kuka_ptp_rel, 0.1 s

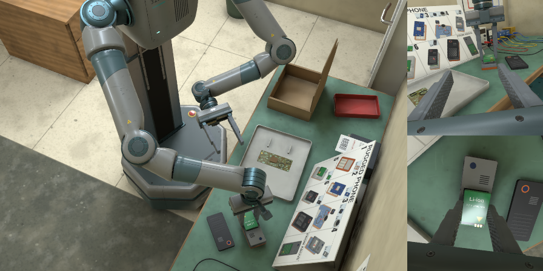R joints 65 25 -74 64 -113 85 -120, 727 -214 41, 0 0 -100, -39 -92 1, 43. L joints 47 13 -118 110 -50 -94 103, 497 -79 90, 94 -34 -6, -34 -94 0, 80. Torso joints 793. Camera 1106 -685 1428, -44 35 -83, 67 74 -4

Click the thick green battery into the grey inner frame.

R: PTP_REL {A1 0.26, A2 -0.79, A3 -0.50, A4 -0.92, A5 -0.47, A6 0.53, A7 0.60}
R: GRIP(32.6)
